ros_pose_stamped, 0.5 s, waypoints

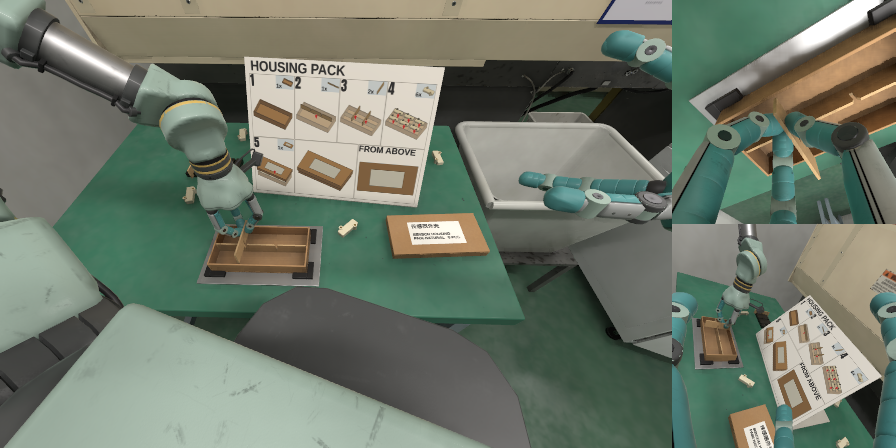R 359 -114 347, 19 98 -7, 98 -20 -4, 142, tips 0 -82 147, 71 41 147, -71 41 147. L 327 311 62, -6 -5 -100, 32 -95 3, 0, tips 0 9 147, 6 -4 146, -6 -5 146. Base. Head 19 53. Camera 94 25 502, 56 20 -81, 33 -94 0
right_pose: {position: {x: 0.3591, y: -0.1139, z: 0.3474}, orientation: {x: -0.576, y: -0.452, z: -0.517, w: 0.444}}
right_gripper: {position: 0.1421}
right_thumb: {thumb_x: 0.0000, thumb_y: -0.0818, thumb_z: 0.1467}
right_index: {index_x: 0.0707, index_y: 0.0408, index_z: 0.1467}
right_middle: {middle_x: -0.0707, middle_y: 0.0408, middle_z: 0.1467}
left_pose: {position: {x: 0.3273, y: 0.3115, z: 0.0621}, orientation: {x: 0.986, y: 0.162, z: -0.035, w: 0.022}}
left_gripper: {position: 0.0003}
left_thumb: {thumb_x: 0.0000, thumb_y: 0.0093, thumb_z: 0.1467}
left_index: {index_x: 0.0061, index_y: -0.0043, index_z: 0.1463}
left_middle: {middle_x: -0.0060, middle_y: -0.0047, middle_z: 0.1460}
base: {forward: 0.0000, left: 0.0000, turn_left: 0.000}
head: {pan: 0.335, tilt: 0.933}

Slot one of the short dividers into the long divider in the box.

right_pose: {position: {x: 0.3588, y: -0.1144, z: 0.3475}, orientation: {x: -0.575, y: -0.452, z: -0.517, w: 0.444}}
left_pose: {position: {x: 0.3273, y: 0.3115, z: 0.0501}, orientation: {x: 0.986, y: 0.163, z: -0.006, w: 0.017}}
left_gripper: {position: 0.0005}
left_thumb: {thumb_x: 0.0010, thumb_y: -0.0037, thumb_z: 0.1398}
left_index: {index_x: -0.0041, index_y: 0.0054, index_z: 0.1391}
left_middle: {middle_x: 0.0050, middle_y: 0.0036, middle_z: 0.1383}
